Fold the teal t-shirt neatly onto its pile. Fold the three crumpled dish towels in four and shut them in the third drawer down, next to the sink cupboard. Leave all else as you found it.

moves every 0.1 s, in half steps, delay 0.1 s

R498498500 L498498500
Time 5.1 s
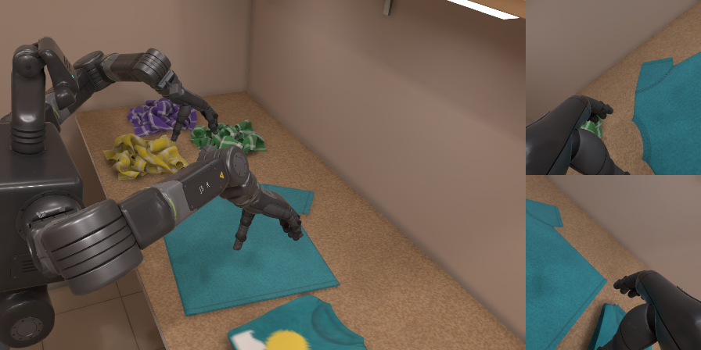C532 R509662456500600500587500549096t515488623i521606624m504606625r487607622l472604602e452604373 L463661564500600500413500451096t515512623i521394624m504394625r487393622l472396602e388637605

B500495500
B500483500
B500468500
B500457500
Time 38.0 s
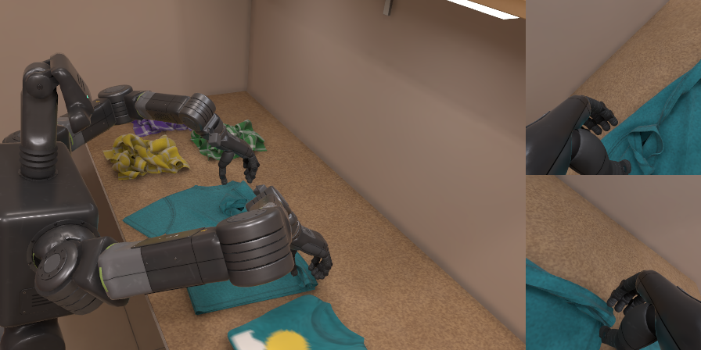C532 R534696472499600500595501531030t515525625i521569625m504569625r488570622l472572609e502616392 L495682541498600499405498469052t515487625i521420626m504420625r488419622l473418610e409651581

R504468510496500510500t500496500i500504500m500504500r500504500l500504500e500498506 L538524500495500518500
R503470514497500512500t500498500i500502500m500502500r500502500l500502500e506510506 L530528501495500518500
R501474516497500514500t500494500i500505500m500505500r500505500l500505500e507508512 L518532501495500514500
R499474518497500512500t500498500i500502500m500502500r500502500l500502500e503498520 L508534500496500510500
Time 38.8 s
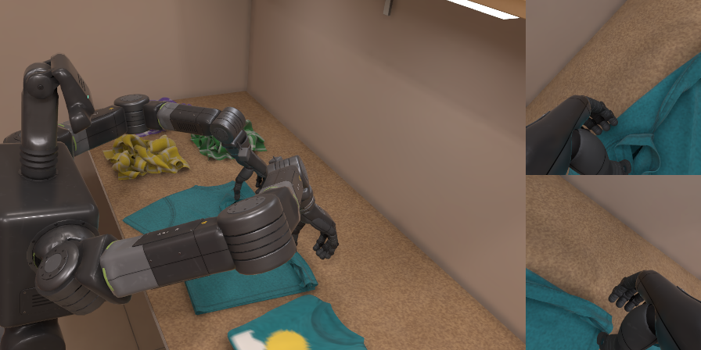C532 R535686479483598494594518530045t514517625i521577625m504577625r487578622l472580609e503615397 L502696541480598494407479470052t515487625i521420626m504420625r488419622l473418610e420654575

R498492508 L484522493
R498496502t500499500 L478508491
L473502489
L469502487
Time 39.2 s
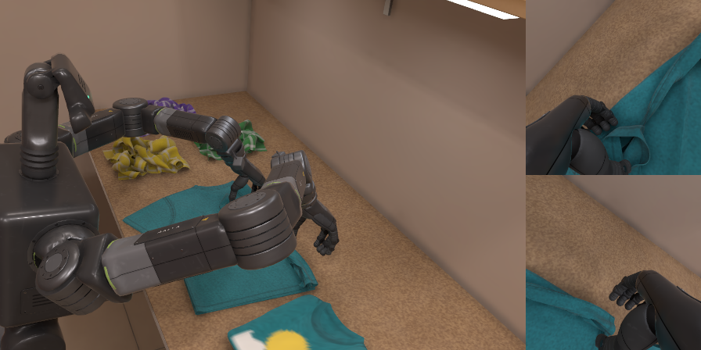C532 R535685480480598494593521530052t515514625i521580625m504581625r487581622l472583609e503614400 L499701540480598494407479470052t515487625i521420626m504420625r488419622l473418610e418657576

L467500486
L465500486
L461500484
L459500484e481496511
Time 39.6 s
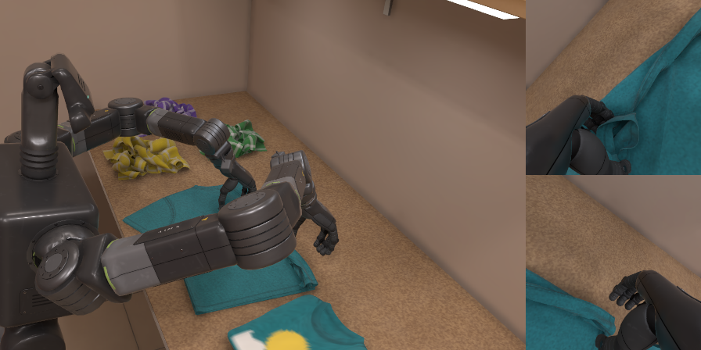C532 R535685480480598494593521530052t515513625i521580625m504581625r487581622l472583609e503614400 L492701536480598494407479470052t515487625i521420626m504420625r488419622l473418610e415658578

L459500484
L459498484
L459498484
L461498486
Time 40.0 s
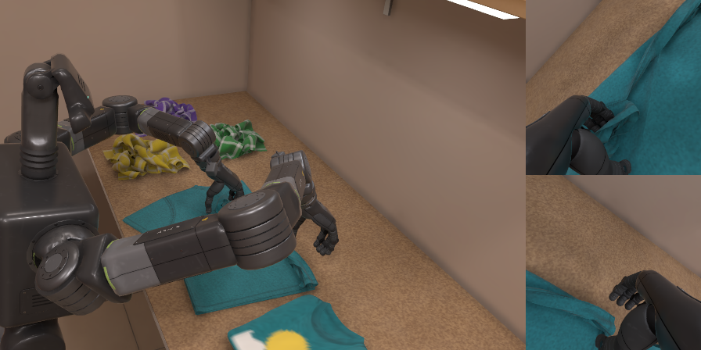C532 R535685480480598494593521530052t515513625i521580625m504581625r487581622l472583609e503615400 L483702533480598494407479470052t515487625i521420626m504420625r488419622l473418610e410658580

L465498488
L469498487
L471500489
L476500491
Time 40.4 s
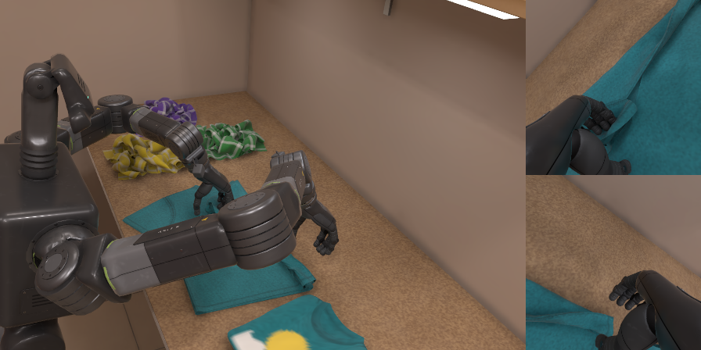C532 R535685480480598494593521530052t515513625i521580625m504581625r487581622l472583609e503615400 L476702531480598494407479470052t515487625i521420626m504420625r488419622l473418610e407658582

L486498495
hold
L498498498
hold
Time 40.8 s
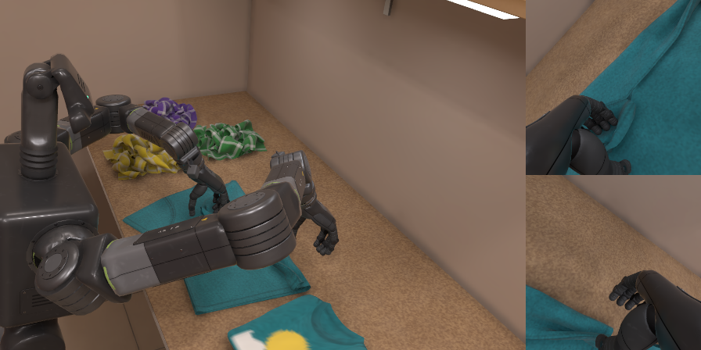C532 R535685480480598494593521530052t515513625i521580625m504581625r487581622l472583609e503615400 L474702530480598494407479470052t515487625i521420626m504419625r488419622l473418610e405658582

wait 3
R498496498
hold
R498498498
hold
hold
L492482496
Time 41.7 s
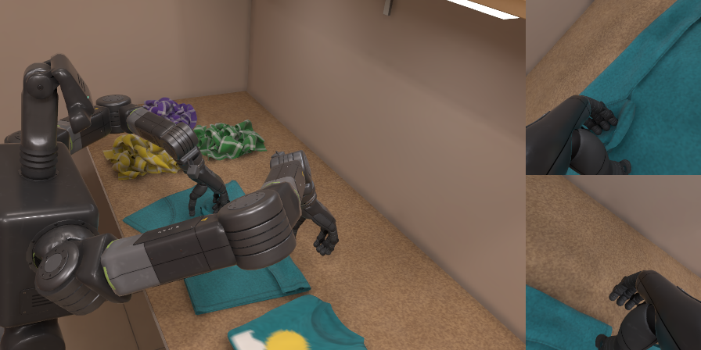C532 R535685480480598494593521530052t515513625i521580625m504581625r487581622l472583609e503614400 L474702530480598494407479470052t515487625i521420626m504419625r488419622l473418610e405658582

L486464495
L484456497
L484454501
L486454507500504498500e484474507
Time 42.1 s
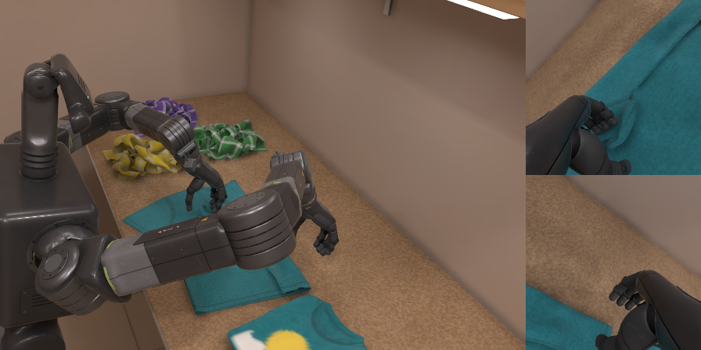C532 R535685480480598494593521530052t515513625i521580625m504581625r487581622l472583609e503614400 L472696529480598494407479470052t515487625i521420626m504419625r488419622l473418610e405656583

L487452515502508494500
L483452523502510492500
L480452533502512492500
L478454541502510494500
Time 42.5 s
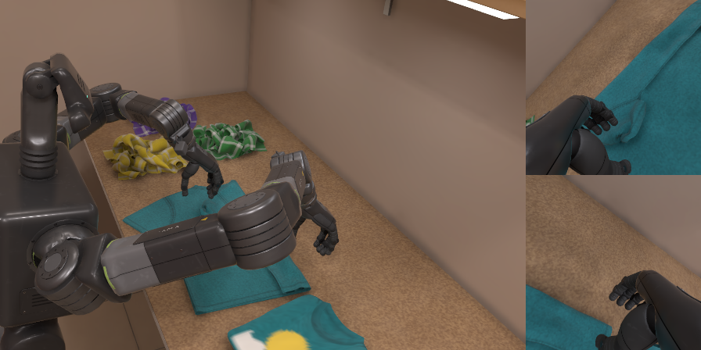C532 R535685480480598494593521530052t515513625i521580625m504581625r487581622l472583609e503614400 L469686532484599495405483475052t515487625i521420626m504419625r488419622l473418610e399651585

L476458545502510494500
L476466547502510494500
L476472547502508494500
L478476545502506496500
